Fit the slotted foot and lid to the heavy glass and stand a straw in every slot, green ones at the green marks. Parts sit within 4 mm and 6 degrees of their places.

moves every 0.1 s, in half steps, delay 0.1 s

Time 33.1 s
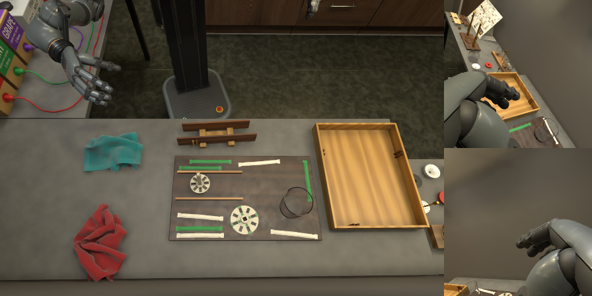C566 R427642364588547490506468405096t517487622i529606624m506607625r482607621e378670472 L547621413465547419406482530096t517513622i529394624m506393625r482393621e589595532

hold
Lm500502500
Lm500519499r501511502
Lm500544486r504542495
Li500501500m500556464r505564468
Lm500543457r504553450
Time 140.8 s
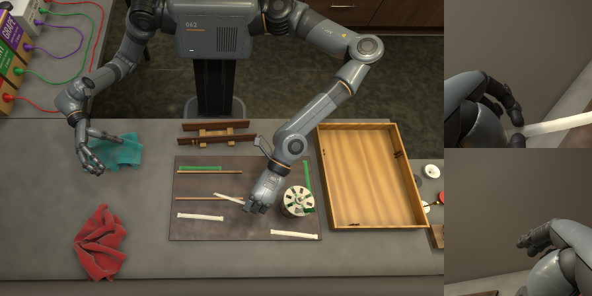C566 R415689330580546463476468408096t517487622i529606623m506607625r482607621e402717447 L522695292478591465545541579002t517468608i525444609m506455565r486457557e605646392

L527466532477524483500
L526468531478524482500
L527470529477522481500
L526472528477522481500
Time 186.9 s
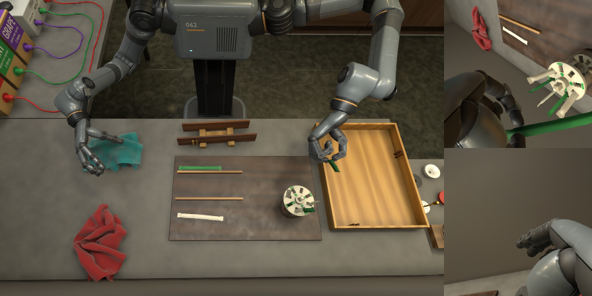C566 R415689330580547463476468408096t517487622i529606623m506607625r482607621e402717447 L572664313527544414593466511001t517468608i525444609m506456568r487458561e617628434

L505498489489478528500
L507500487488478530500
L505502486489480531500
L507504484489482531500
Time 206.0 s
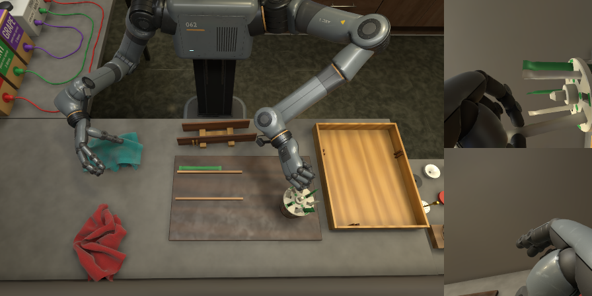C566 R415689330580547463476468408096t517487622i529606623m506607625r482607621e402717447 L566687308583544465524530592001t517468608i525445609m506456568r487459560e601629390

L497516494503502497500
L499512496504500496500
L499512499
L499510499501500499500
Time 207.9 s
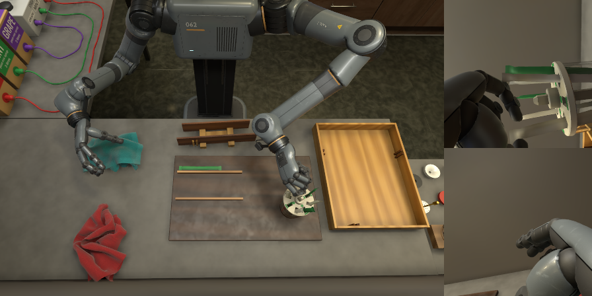C566 R415689330580547463476468408096t517487622i529606623m506607625r482607621e402717447 L566692307583543465525527593015t517477609i526434609m506456570r487460562e598631387

Lt500507503
hold
Lm500500501r500500501
hold
hold
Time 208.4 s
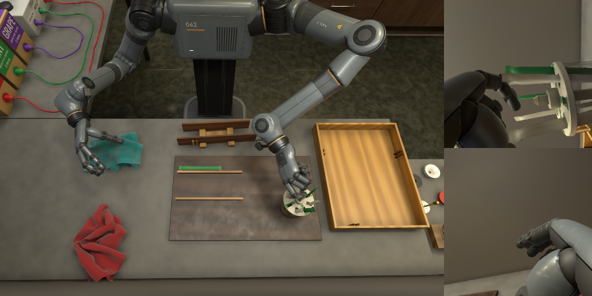C566 R415689330580547463476468408096t517487622i529606623m506607625r482607621e402717448 L566692307583543465525527593034t517488612i527419613m506456575r487460567e598631387

hold
L500498500
L501494501
L503488506
L503484508
L503480511
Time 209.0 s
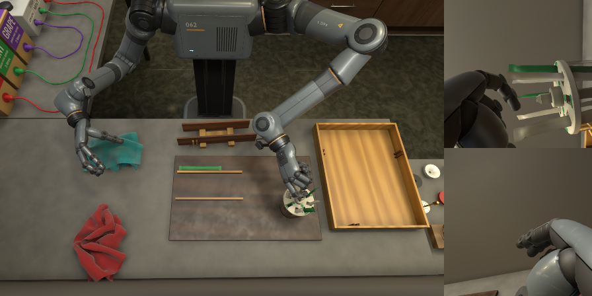C566 R415689330580547463476468408096t517487622i529606623m506607625r482607621e402717448 L566690307583543465525527593034t517488612i527419613m506456575r487460567e599630388

L502474513500500503500
L492468511500500506500
L475466509500502511500
L456470505502502518500e492482500
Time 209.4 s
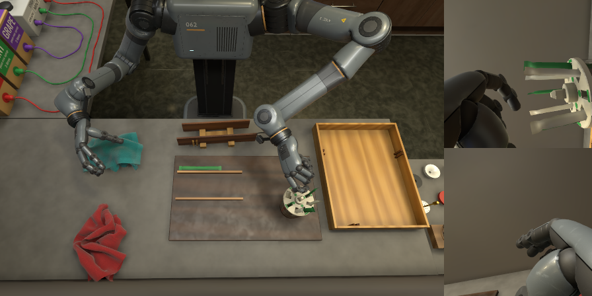C566 R415689330580547463476468408096t517487622i529606623m506607625r482607621e402717447 L565685310582545465525528593034t517488612i527419613m506456575r487460567e601628391

L439472502502502527500e484480493
L425476503502502532500
L418484504505502535500
L419494506506502537500
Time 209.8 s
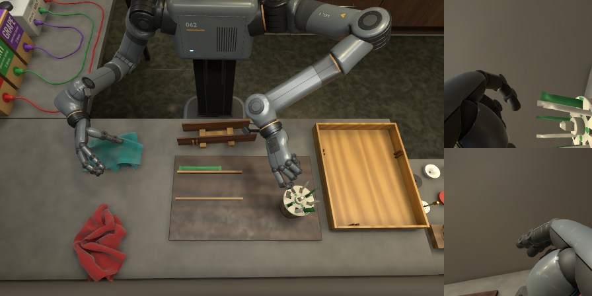C566 R415689330580546463476468408096t517487622i529606623m506607625r482607621e401717447 L551680310570561464520531593034t517488612i527419613m506456575r487460567e599625390

L419502506506502537500e478496479
L421510507506502537500e474498478
L422516508506500537500e476504476
L424524510508498535500e477510475
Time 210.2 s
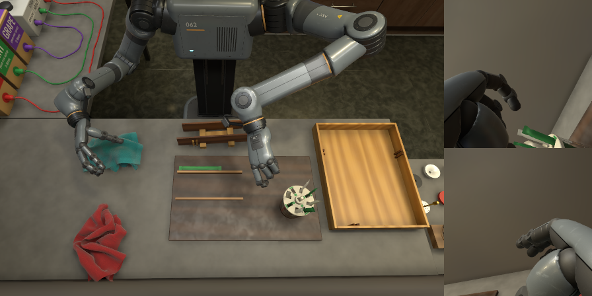C566 R415689330580547463476468408096t517487622i529606623m506607625r482607621e401717447 L533682312551580467513531594034t517488612i527419613m506456575r487460567e594624386

L425528511508498535500e477514475
L425534514509498537500e478518476
L427538518509498537500
L427544521506498537500
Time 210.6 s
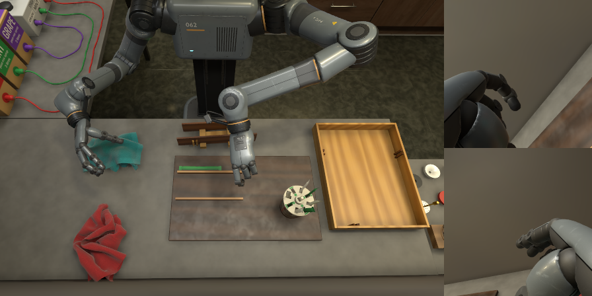C566 R415689330580547463476468408096t517487622i529606623m506607625r482607621e401717447 L516689315529592474503526596034t517488612i527419613m506456575r487460567e589627380

L428548522506498537500
L427550524508498535500e480534478
L427552527508496535500
L427554530506496537500
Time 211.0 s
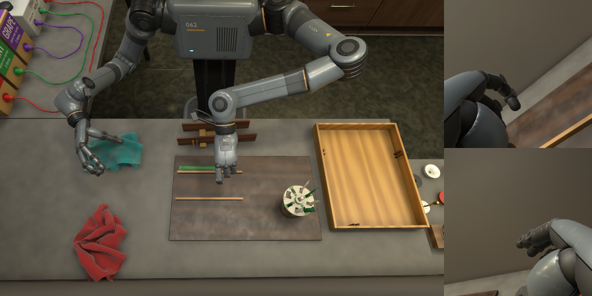C566 R415689330580547463476468408096t517487622i529606623m506607625r482607621e401717447 L499699320504598480495521598034t517488612i527419613m506456575r487460567e584635375

L427554532505496538500
L433550532503496534500e477554483
L440546531502496530500e479544485
L452538526502496524500
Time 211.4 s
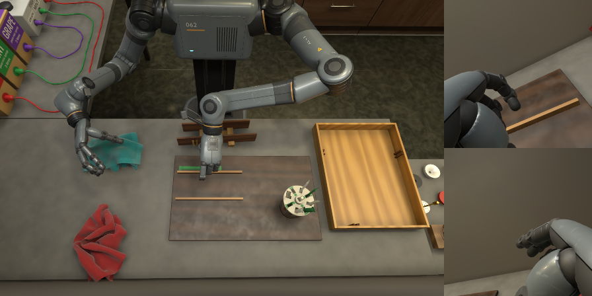C566 R415689330580547463476468408096t517487622i529606623m506607625r482607621e401717447 L483710327479596483487514598034t517488612i527419613m506456575r487460567e579646371

L468526519500498517500
L482512510502500510500
L493504504
hold
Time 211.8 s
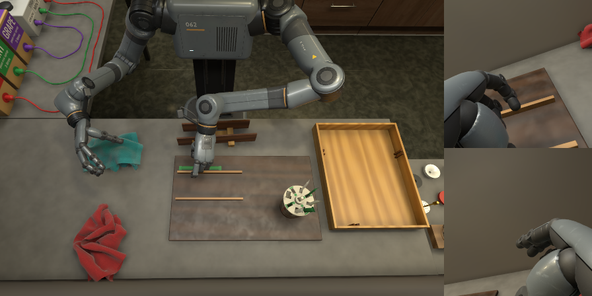C566 R415689330580547463476468408096t517487622i529606623m506607625r482607621e402717448 L477715331469594484484512598034t517488612i527419613m506456575r487460567e576652369

hold
L496504499
L489510497
L477518495
L469522492
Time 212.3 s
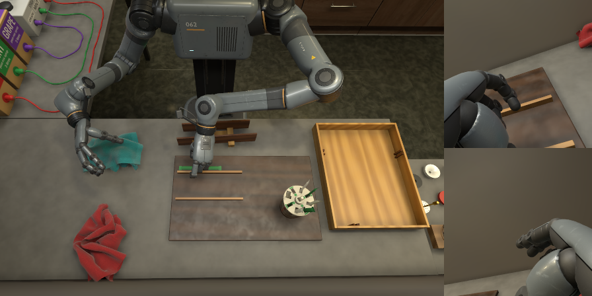C566 R415689330580547463476468408096t517487622i529606623m506607625r482607621e402717448 L476716331469594484484512598034t517488612i527419613m506456575r487460567e575653369

L462528491
L456534491499500501500e453522488
L456536491
L459534491
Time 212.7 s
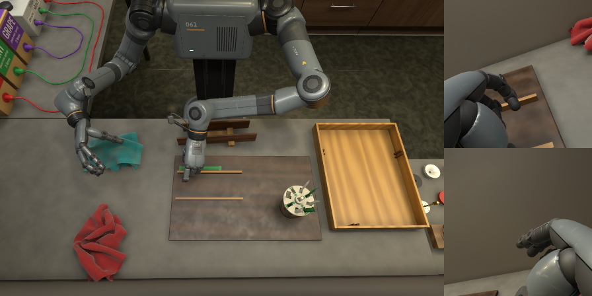C566 R415689330580547463476468408096t517487622i529606623m506607625r482607621e402717448 L468722329469594484484511598034t517488612i527419613m506456575r487460567e567658366

L466532492
L476530496
L486526497
L493520499
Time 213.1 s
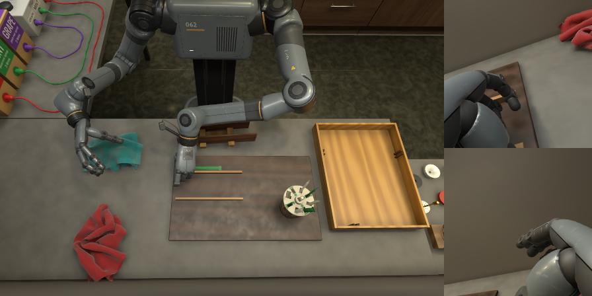C566 R415689330580547463476468408096t517487622i529606623m506607625r482607621e402717448 L460729327469594484484512598034t517488612i527419613m506456575r487460567e559663366

L499514499
L501508501e496498499
L503508500
L501508499
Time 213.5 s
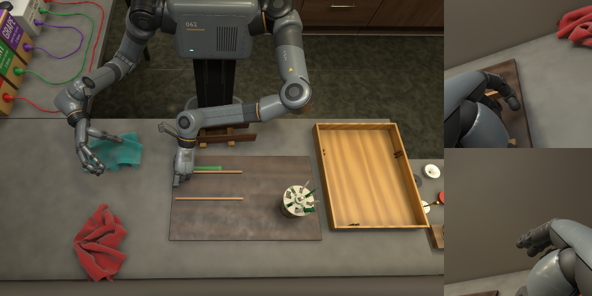C566 R415689330580547463476468408096t517487622i529606623m506607625r482607621e402717448 L459731327469594484484512598034t518488611i527419613m506456575r487460567e557664366

Lt499501501
hold
Lt499501502
L501504499
L503502500t499502502
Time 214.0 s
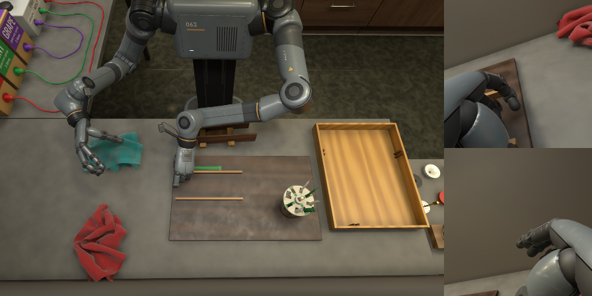C566 R415689330580546463476468408096t517487622i529606623m506607625r482607621e402717447 L459731327468594484484511598034t518488611i527419613m506456575r487460567e557664366

L508502500
L517500500t498502501
L531502499
L544502501
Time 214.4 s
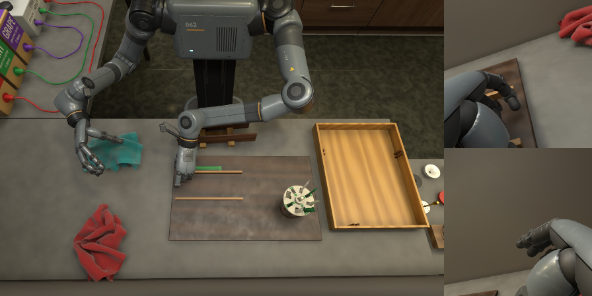C566 R415689330580546463476468408096t517487622i529606623m506607625r482607621e401717447 L461731327469594484484512598035t518489612i527419613m506456575r487460567e559664366

L552502501e545488508
L557502499
L559504499
L558504500t498501500
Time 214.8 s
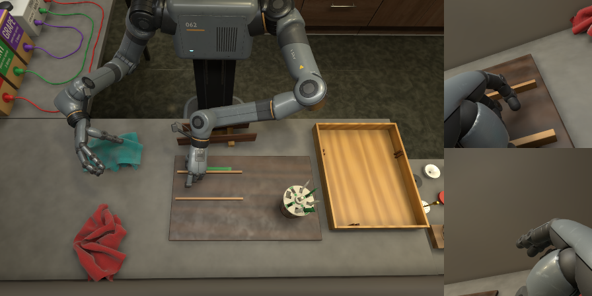C566 R415689330580546463476468408096t517487622i529606623m506607625r482607621e401717447 L472731327468593484484512598035t517489613i527419613m506456575r487460567e568662367

L558504500t498500499e544486515
L558504500
L557502499t497500499
L552500501
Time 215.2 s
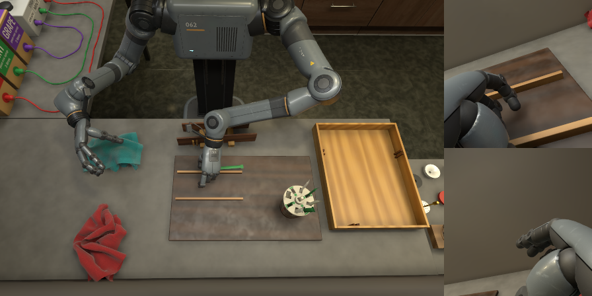C566 R415689330580546463476468408096t517487622i529606623m506607625r482607621e401717447 L483731327468593484484512598035t517489612i527419613m506456575r487460567e578659371

L535496501
L517488500t500501500
L504482499t501500500
L497480500t502500500
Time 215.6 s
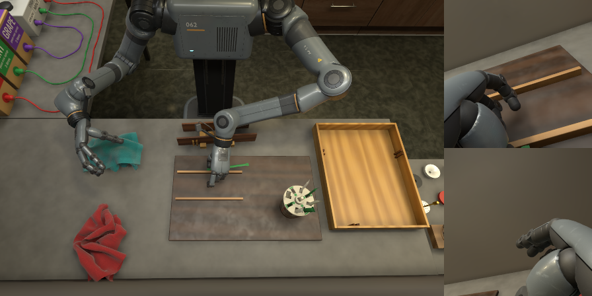C566 R415689330580547463476468408096t517487622i529606623m506607625r482607621e401717447 L490729327468593484484512598035t515489611i527419613m506456575r487460567e585658374

L497486500
hold
hold
hold
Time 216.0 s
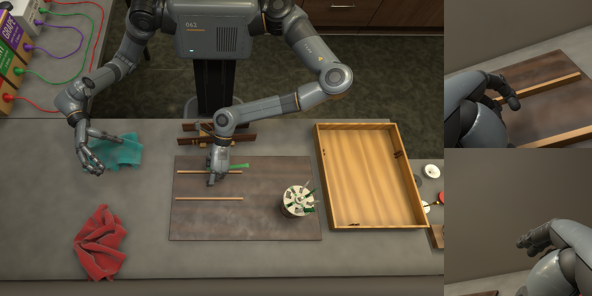C566 R415689330580546463476468408096t517487622i529606623m506607625r482607621e401717447 L489727327469594484484512598035t517489611i527419613m506456575r487460567e585657374

hold
L507496504t501494496i500505496
L520492508501498501500t500488496i499511496e514488508
L537486514504498504500t500488497i499511497e531480519
L550482520506498506500t500490499i499509499e547478532
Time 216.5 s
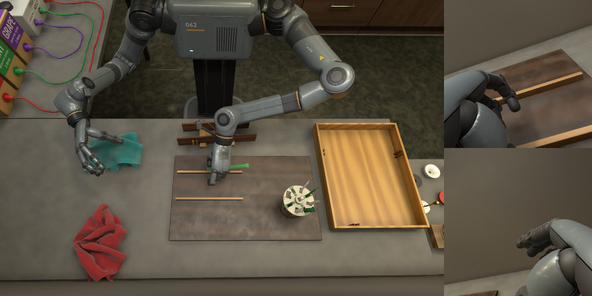C566 R415689330580546463476468408096t517487622i529606623m506607625r482607621e401717447 L491726327468593484484512598027t517484609i527424610m506456575r487460567e587655375

L565482524507496507500t500492500i499506500e562474546
L573482528509496508500i499505500
L578488531510496510500t500504500i500502499m500500499r500500499
L580494530510496510500t500505500i500502500m500499500r500501500
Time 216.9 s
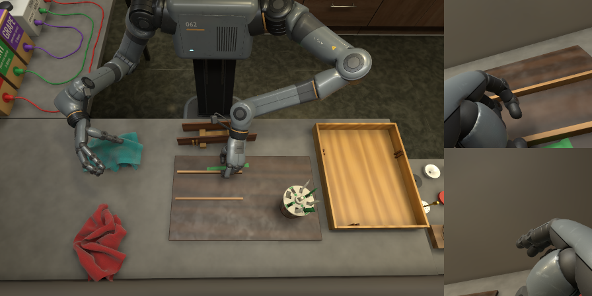C566 R415689330580546463476468408096t517487622i529606623m506607625r482607621e402717448 L504722332464592488481506598011t517472608i526434609m506456575r487460567e599650385

L580498530510494507500t500500499i500501500m500499500r500500501
L578500531510494507500t500497500m500500501r500500501
L571502527509496508500t500496500
L561500523507498507500t500499500i500502499m500501500r500500499
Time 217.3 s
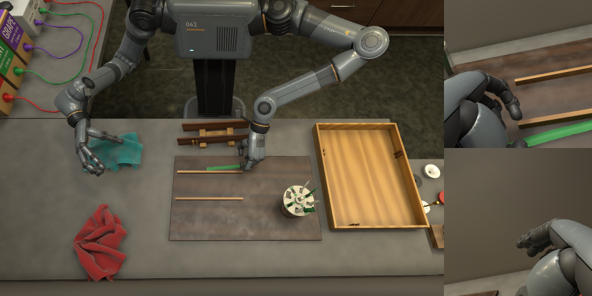C566 R415689330580546463476468408096t517487622i529606623m506607625r482607621e402717448 L520722339459591493477497597012t517474607i526436609m506456575r487460567e612645402

L544500518504498504500t501498499i500504498m500500497r500500497
L527502512503498503500t500501500i500501500m500500499r500500499
L513502504t500499500i500499501r500500501
hold
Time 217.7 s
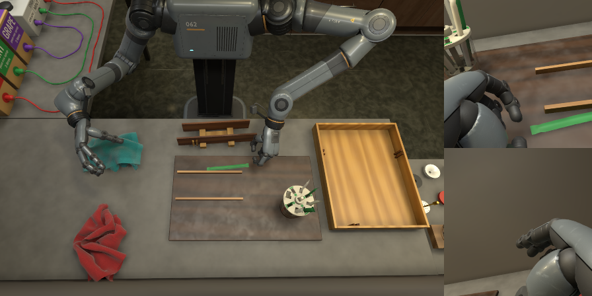C566 R415689330580546463476468408096t517487622i529606623m506607625r482607621e402717448 L530722343455589495475493597008t518472607i525438608m506456573r487460565e617642413

Lm500500501r500500501
Li500499500
hold
L497502497
L490508493
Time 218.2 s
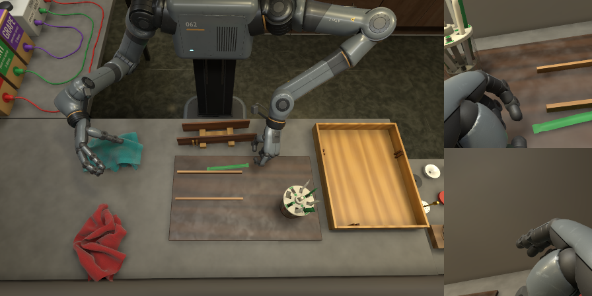C566 R415689330580547463476468408096t517487622i529606623m506607625r482607621e402717448 L531722343455589495475493597009t517471607i526436609m506456575r487460567e617641413

L481516488e487510468
L474522483
L469524481
L469528481
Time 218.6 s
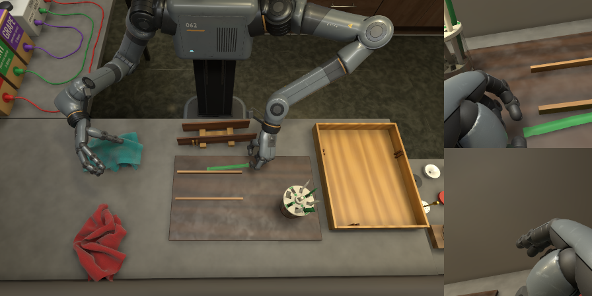C566 R415689330580547463476468408096t517487622i529606623m506607625r482607621e401718447 L526726340455589495475493597009t517471607i526436609m506456575r487460567e615644408

L474530483
L481528488
L489524495
L496518499
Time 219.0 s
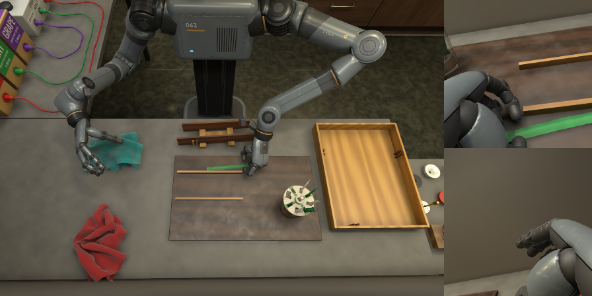C566 R415689330580547463476468408096t517487622i529606623m506607625r482607621e401717447 L521732337455589495475493597009t517471607i526436609m506456575r487460567e611649400

L499512499
L500508500
hold
hold
